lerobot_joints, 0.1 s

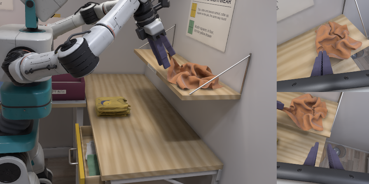R joints 120 53 -81 92 -87 96 -146, 539 -283 1257, 50 7 -86, 13 -99 0, 30. L joints 119 -5 -93 44 -87 75 -149, 658 -66 1246, 58 -17 -80, -34 -94 -4, 2. Torso joints 391. Base. Camera 184 -1171 1504, 27 89 -36, 96 -26 9
{"right_j1.pos": 119.8, "right_j2.pos": 52.6, "right_j3.pos": -80.9, "right_j4.pos": 92.4, "right_j5.pos": -86.6, "right_j6.pos": 96.5, "right_j7.pos": -146.4, "right_grip.pos": 24, "left_j1.pos": 118.7, "left_j2.pos": -5.1, "left_j3.pos": -93.4, "left_j4.pos": 44.5, "left_j5.pos": -86.5, "left_j6.pos": 75.4, "left_j7.pos": -148.9, "left_grip.pos": 1, "t1.pos": 391.3, "forward.pos": 0.0, "left.pos": 0.0, "turn_left.pos": 0.0}

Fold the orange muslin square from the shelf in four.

{"right_j1.pos": 119.8, "right_j2.pos": 52.6, "right_j3.pos": -80.9, "right_j4.pos": 92.4, "right_j5.pos": -86.7, "right_j6.pos": 96.5, "right_j7.pos": -146.3, "right_grip.pos": 24, "left_j1.pos": 119.9, "left_j2.pos": -2.9, "left_j3.pos": -92.1, "left_j4.pos": 43.7, "left_j5.pos": -84.7, "left_j6.pos": 78.8, "left_j7.pos": -154.0, "left_grip.pos": 3, "t1.pos": 391.3, "forward.pos": 0.2, "left.pos": 0.0, "turn_left.pos": 0.0}
